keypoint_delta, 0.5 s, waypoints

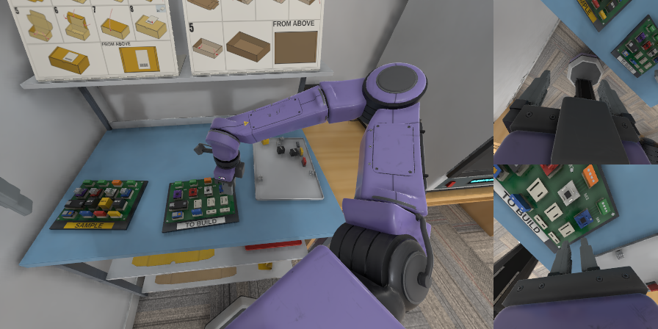R -55 491 346, -1 100 0, 24 1 97, 21. L -397 260 119, 0 100 0, 82 0 58, 94. Base. Head -35 48. Camera 569, 0 74 67, 100 0 0

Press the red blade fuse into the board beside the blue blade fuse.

R664502596480499514524499487 L500500500500500500500500500 B500500500
